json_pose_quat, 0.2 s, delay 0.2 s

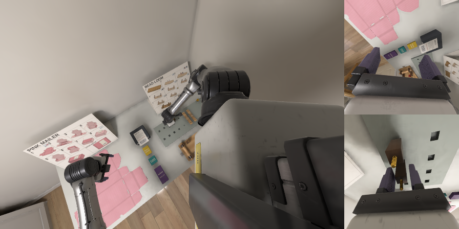R 209 -331 67, 0 0 -100, -63 78 0, 35. L 497 4 328, 0 0 -100, 0 -100 0, 94. Base. Head -86 69. Camera 164 -56 975, 2 -36 -93, -100 -7 0
{"right": {"position": [0.209, -0.331, 0.067], "rotation": [0.001, -0.334, 0.943, 0.001], "gripper": 0.035}, "left": {"position": [0.497, 0.004, 0.328], "rotation": [0.000, -1.000, 0.000, 0.000], "gripper": 0.094}, "base": [0.000, 0.000, 0.000], "head": [-1.502, 1.200]}

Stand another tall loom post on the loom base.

{"right": {"position": [0.210, -0.331, 0.066], "gripper": 0.000}}
